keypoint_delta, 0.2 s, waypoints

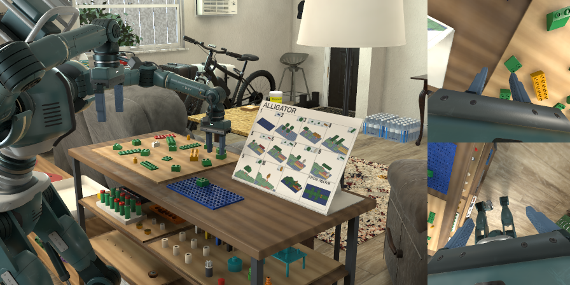R -274 263 1242, 0 100 0, -18 0 -98, 110. L 1 520 1733, -1 100 0, -80 -1 60, 47. Base. Camera 590, 0 27 96, 100 1 0

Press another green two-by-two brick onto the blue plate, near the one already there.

R500500500 L512500550498500497502500503 B500500500
